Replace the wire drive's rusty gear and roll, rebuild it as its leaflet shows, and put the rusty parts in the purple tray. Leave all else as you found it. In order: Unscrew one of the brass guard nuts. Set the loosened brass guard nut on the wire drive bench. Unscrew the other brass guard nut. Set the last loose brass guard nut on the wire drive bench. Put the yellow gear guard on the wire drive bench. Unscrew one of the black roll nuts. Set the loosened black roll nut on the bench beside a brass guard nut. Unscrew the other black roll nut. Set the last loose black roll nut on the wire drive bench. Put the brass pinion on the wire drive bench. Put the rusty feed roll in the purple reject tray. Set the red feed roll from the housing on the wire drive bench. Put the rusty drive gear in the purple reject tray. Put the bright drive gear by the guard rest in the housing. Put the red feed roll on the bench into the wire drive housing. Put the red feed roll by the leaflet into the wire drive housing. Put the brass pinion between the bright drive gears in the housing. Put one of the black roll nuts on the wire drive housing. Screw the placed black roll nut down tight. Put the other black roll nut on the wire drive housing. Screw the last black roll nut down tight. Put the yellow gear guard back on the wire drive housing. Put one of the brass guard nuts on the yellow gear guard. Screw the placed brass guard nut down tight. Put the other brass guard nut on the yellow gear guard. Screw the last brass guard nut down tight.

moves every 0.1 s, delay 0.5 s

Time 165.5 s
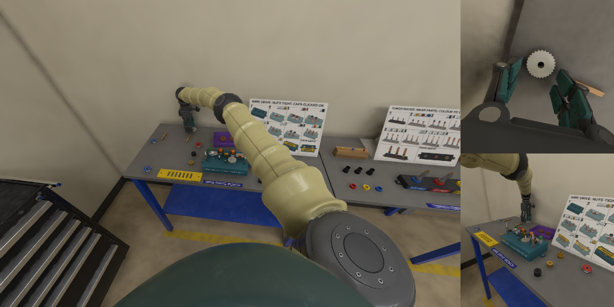C545 R431667487500600500498500400059e497579391 E465545

R500490500
R500480499
R502473496500497500500
R506472490500493500500
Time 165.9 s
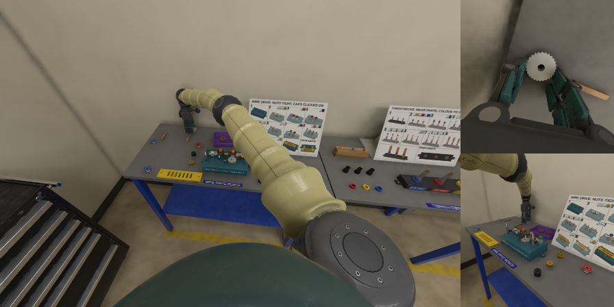C545 R431668487500600500498500400044e497580391 E465545

R512472481500488500500
R518473472499485500500e550456508
R523473465499483500500e554458507
R525474461499482500500e554461503
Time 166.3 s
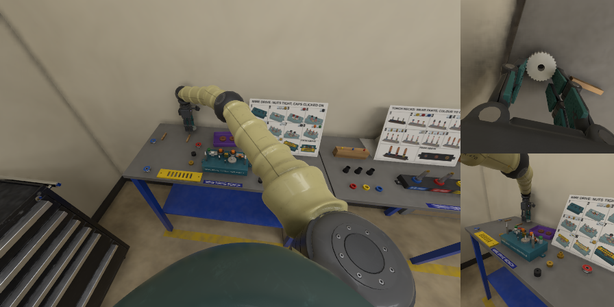C545 R432661486500600500500500400044e500574392 E465545

R525476459499481500500e551465500
R525479458498481500500e547472498
R525481458499481499500e545476496
R526483459499481499500
